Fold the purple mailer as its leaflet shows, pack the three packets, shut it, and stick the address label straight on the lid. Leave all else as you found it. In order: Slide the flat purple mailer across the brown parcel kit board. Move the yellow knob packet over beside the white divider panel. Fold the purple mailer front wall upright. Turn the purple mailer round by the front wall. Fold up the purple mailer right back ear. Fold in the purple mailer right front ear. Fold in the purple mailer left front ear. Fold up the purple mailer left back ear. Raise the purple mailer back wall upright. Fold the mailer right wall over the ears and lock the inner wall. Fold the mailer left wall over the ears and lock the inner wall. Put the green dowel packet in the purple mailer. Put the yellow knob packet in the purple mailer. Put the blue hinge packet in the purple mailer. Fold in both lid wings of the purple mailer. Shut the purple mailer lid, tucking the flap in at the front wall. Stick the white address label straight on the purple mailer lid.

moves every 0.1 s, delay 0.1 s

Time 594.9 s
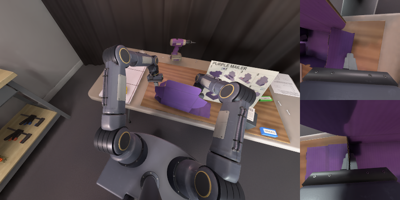C559 R577684346486589456405501532002e584587307 L514671377521592467408529524000e463573345

L502482498499500499540
L501477499499499496540
R498501498 L504478497497498492540
L506494497496497490527
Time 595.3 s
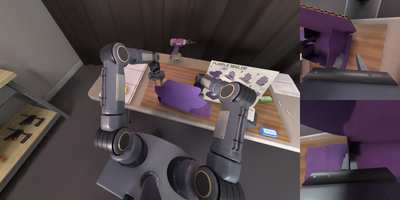C559 R576684345485589456406500533002e584587306 L516663376525590466409534523046e462569342

L507511497496497490507
R499502498 L507520496497498492500
L508521496499499495493
L516512493500500499500
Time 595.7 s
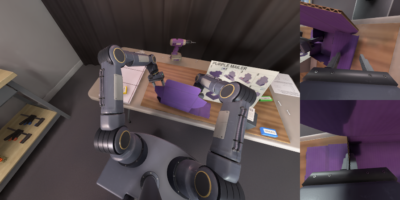C559 R576684345485589456406500533002e584587306 L519667375538584462414547518059e458574345

L523503490501501503497
L521502492503502508500
L513505495505503511494
L506509497505503512500
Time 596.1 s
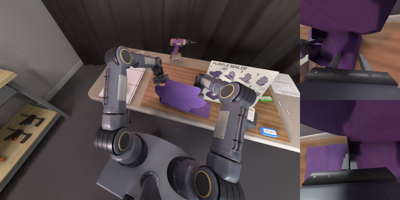C559 R576684346485589456406500533002e584587307 L528670372532588464411541521051e464574345

L503512498504503512500
L501513498504503511500
L499513499504503511500
L499513499503503511500
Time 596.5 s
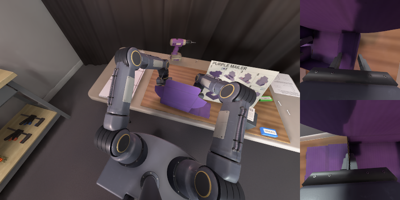C559 R576684346485589456406500533002e584587307 L529675372515594469407524527050e475574344

L499514497503504511496
L498516492501505516500
L496515488497505520488
L493512487496505517500
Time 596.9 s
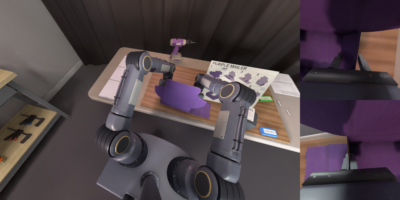C559 R576684346485589456406500533002e584587307 L528681370493595470406503533050e486577343

L489508489495504513469
L490504492495502507500
L494503493496501502490
R496501500499501501500 L494503494497501502490
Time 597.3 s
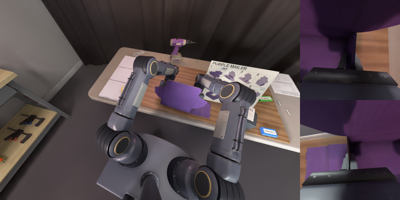C559 R577684345485588456405500532002e584587307 L525683368479592466407492536020e493583342

L492503496497501502490
L493503497498501502494
L492503497
hold
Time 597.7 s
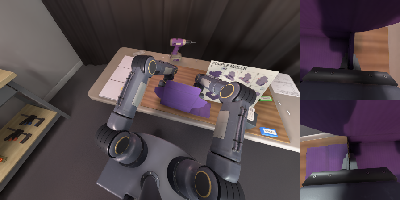C559 R576684345485588456405500532002e584587307 L523683368482591464407496536010e491582343

hold
hold
L494503498500502506510
L494504498500502506504
L494506498
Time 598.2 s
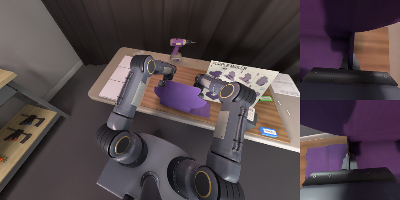C559 R576684345485588456405500533002e584587307 L523683368483591463406497535009e490582343

L494510498
L496512498
L497511499
L497513499
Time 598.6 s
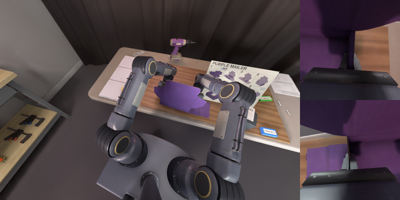C559 R576684346485589456406500533002e584587307 L522685368480591464407493536014e491584344

L496514498
L496513498498501502497
L496512497497501503508
L497507496495500502500
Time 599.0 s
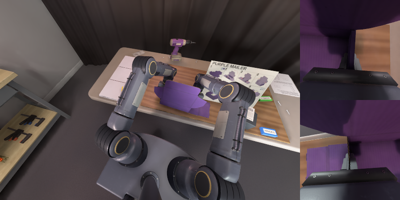C559 R576684346485589456406500533002e584588308 L523686369481593467407493536014e492584344

L498499495494500501500
L499494495493499499490
L500494495493497497500
L500495497496497497500
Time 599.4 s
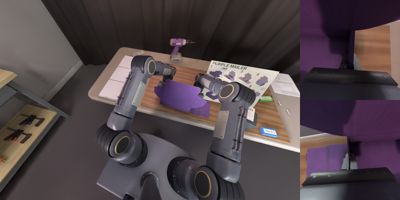C559 R576684345485588456406500533002e584588307 L523685368483591463406497535013e490583343

hold
hold
L500499499500500500495
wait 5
R499501498499500500520
hold
hold
hold
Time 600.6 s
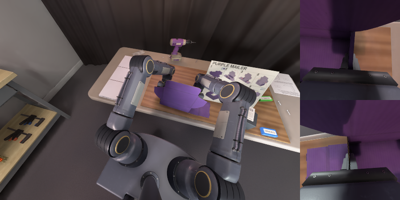C559 R576684345484588456406500533002e584587306 L523684367486591461406500534009e488583344

hold
hold
hold
hold
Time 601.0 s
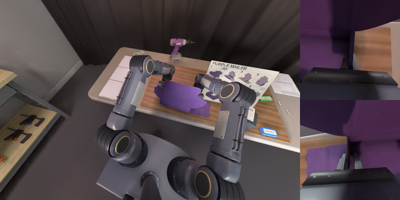C559 R576684345484588456406500533022e584587306 L523684367486591461406500534009e489583344

R501494503
R503482509
R506470514500500500497
R511461516501500500500 L499499499
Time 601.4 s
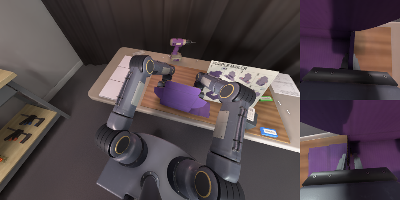C559 R576681347484588455406500533022e583587306 L523684367486591461406500534009e488583344

R520463511504501501488
R532470500507502501500
R541481490509502502488
R546489485511502502500
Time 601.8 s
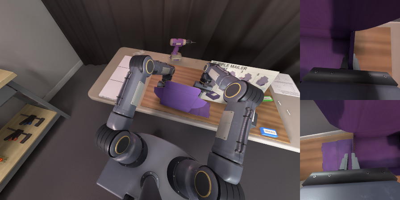C559 R586666351483590461406497534010e586581303 L523684367486591461406500534009e488583344

R547498483510502502500 L499500499499500499500
R546507483509502503500 L499500499499500497500
R542516484507502503500 L500499500499500496500
R539522485506501503500 L499498500498500496500
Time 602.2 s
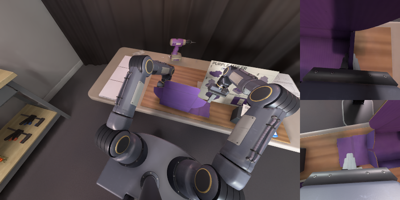C559 R606665345478594475408488536000e599575292 L522684367487591460406502533009e487583344

R528526489505501503500 L498499499498500495500
R514528494503501503500 L498499499498500495500
R504531497 L499499499499500496500
R498533500
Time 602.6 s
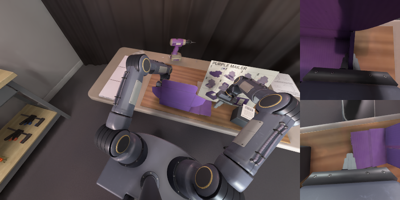C559 R619676341473595482409480537000e608581288 L522684367493590458406509534009e484583346

R494524501
R491508502
R489493503501501501500 L499499500500500502500
R490483503502501503500 L500500499502500505500
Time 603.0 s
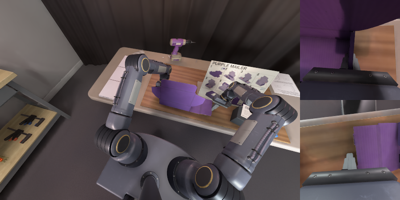C559 R617686341472594482409480537000e608587290 L522684367495590457406510533009e483583345

R488484504502501504500 L502501499503500507500
R482491505501501504500 L502500498503500507500
R477498507501501504500 L501500498502500506500
R474501508501501503500
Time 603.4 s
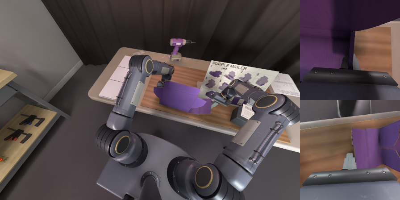C559 R612681343468593485411475538000e608584290 L522684367485591461406499533009e488583344

R475504507501501502500
R478505506501501502500 L500501499
R481500506e498504504
R486491505500500501500
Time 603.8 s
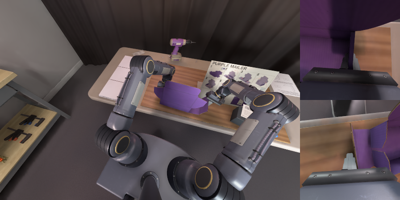C559 R602682346464592487413471539000e606584291 L523684367485591461406499533009e489583344

R488485503
R487483504
R484483505
R480484506
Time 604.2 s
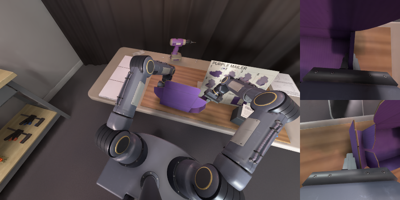C559 R597677348463592487413470539000e605581291 L522684367485591461406499533009e489583344

R478487507500500500516 L500500499500500501500
R477491507 L500499499500500500500
R484489504500500500540 L500498498499500499500
R494484500500500501540
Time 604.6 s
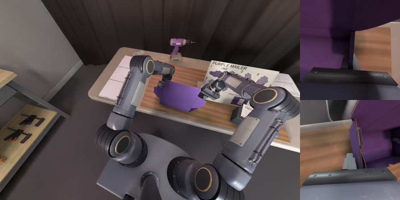C559 R589671351463592487413471539001e601577292 L522684367485591461406499533009e489583344

R500478499501501503540 L500499499
R498474500503503507536
R494484501503503509500
R492503502504503510500
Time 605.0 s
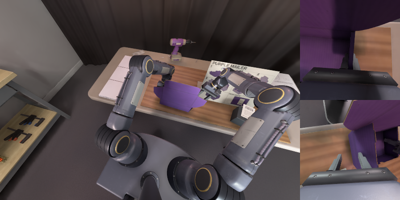C559 R588662352459590489415466540059e601573289 L522684367486591460406500533009e488583344

R493517502503503509495
R493522501502502507500
R488518503501500503493
R478507506500499499500
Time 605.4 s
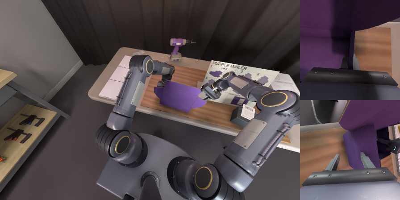C559 R585667353447584495422453541067e606578288 L522684367486591461406500533009e488583344

R475502507498498494497
R478503506497497490500
R486508503496497488494
R492511501496497488500
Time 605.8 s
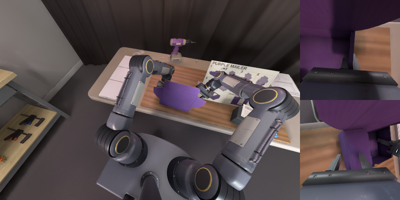C559 R577670355453588492418459540056e600577293 L522684367486591461406499533009e488583344

R496513500496496489500
R499512499496496489500
R500512498496497489500
R499514499496497489500
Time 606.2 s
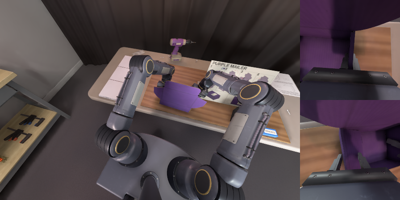C559 R575675356468594485411476538050e592578298 L522684367486591461406500533009e488583344

R498515496493496488496
R497516490487495486500
R497514486484495487488
R500510485486495490500
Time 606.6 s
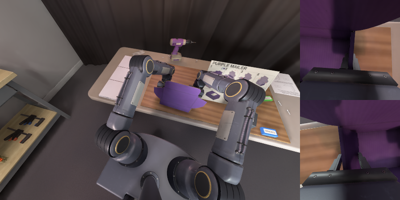C559 R574681354486595472406496534050e582582305 L523684367486591461406500533009e488583344

R503505486491497495469
R501503489494499500500
R501504490496499501490
R502504492497498499490
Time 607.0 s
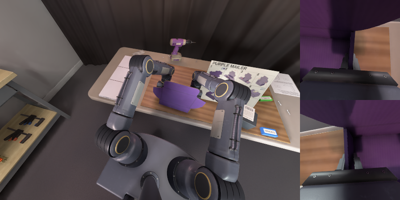C559 R576682351493591460405507531020e579586308 L521684367485591461406499535009e488583344

R504504492497498499490
R504504493497499499490
R503504494 L502498500500498500500
R501504494498498499493
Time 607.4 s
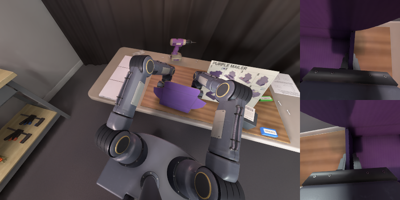C559 R578682350493591459405507531013e580586308 L522684367485591461406500535009e489583344

hold
hold
L501498501
hold
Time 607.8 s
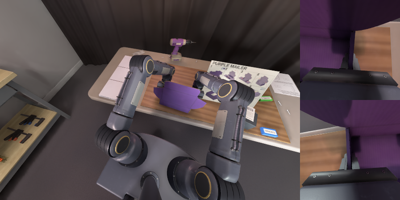C559 R577682350489591460405503532010e581586307 L522684367485591461406500535009e489583344

R502504494497497495504
hold
hold
R501505493497496494510
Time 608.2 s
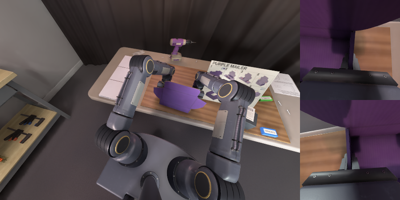C559 R577682350489591460406502533009e582586307 L522684367485591461406500535009e489583344

R500505492497497495503
R498504494
R498507494499500498500
R499511494
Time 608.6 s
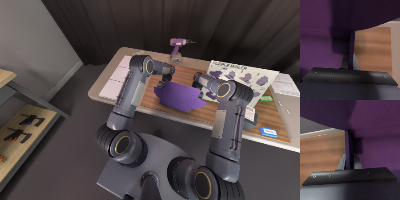C559 R577684348493591459405506531020e580586307 L523684367485591461406500534009e489583344

R500515494
R500516494
R500516494
R500515494
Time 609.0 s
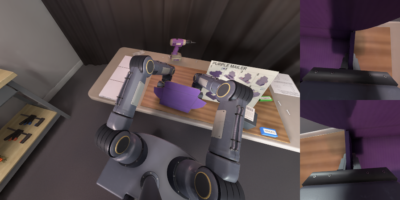C559 R577685348493591460405507532014e580586308 L523684367485591461406500534009e489583345

R500513494
R498506494497500501500
R497499494497501503493
R496496495498502505493
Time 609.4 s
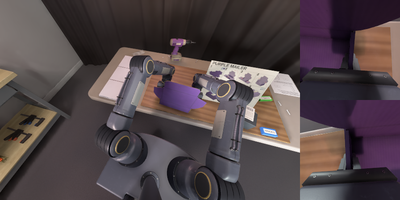C559 R577685348493592461405506532014e580585307 L523684367485591461406500535009e489583344

R496496496499503506493
hold
R499498498499501501490
hold
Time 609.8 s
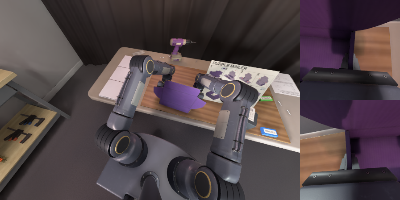C559 R576684347486591461406500534009e583585306 L522684367485590460407500536009e489583344

hold
hold
hold
R499499499499500501511 L501500500501498500511
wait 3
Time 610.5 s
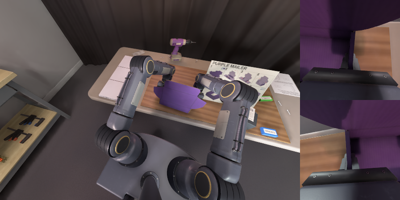C559 R576684347486591461406500534009e583585306 L522684367484590460406500535009e489584344

hold
hold
R501494501501500499500 L500494501501499499500
R502485504502501499500 L501484504502500499500
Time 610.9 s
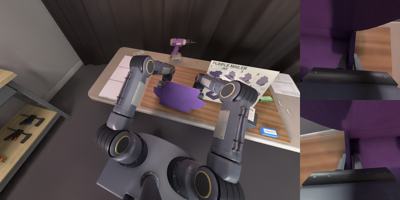C559 R576684347485591460406500534020e583585306 L523684367485591460406500534020e489583344

R503474509504501498500 L502474508504501498500
R504466513507500497500 L504467512507501497500
R505466514509500497500 L504466514509501497500
R505471512509500497500 L504471512509501497500
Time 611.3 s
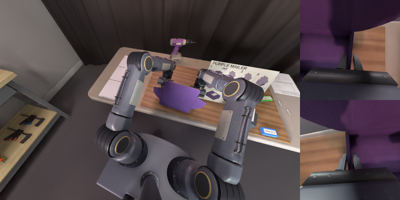C559 R577674351488593466406500535020e582578303 L524674371488593466406500535020e487576341

R502481509508499495480 L504481508509501499480
R498490505508499491500 L505490502512501501500
R497498501506499491500 L504498498511501502500
R498502499503499495500 L502503498
